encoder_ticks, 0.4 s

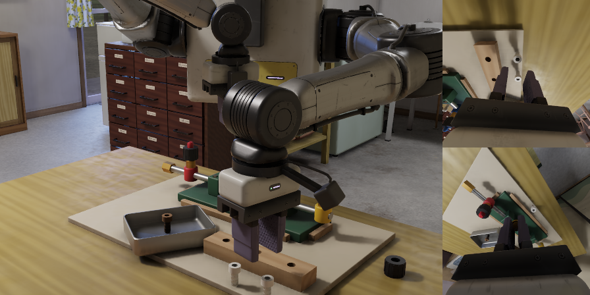R joints 121 12 -110 127 -71 63 -108, 317 9 156, 0 0 -100, -54 84 0, 10. L joints 91 17 -97 58 -85 85 93, 674 130 82, -1 -1 -100, 79 -61 0, 30. Torso joints 565. Base. Camera 1335 248 417, -93 -23 -29, -24 97 0
3427,2185,801,3492,1244,2767,822,10,3080,2246,944,2705,1077,3011,3101,30,565,0,0,2048

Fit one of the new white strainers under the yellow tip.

3427,2185,801,3491,1244,2767,822,9,3067,2240,940,2661,1070,3001,3073,30,565,0,0,2048
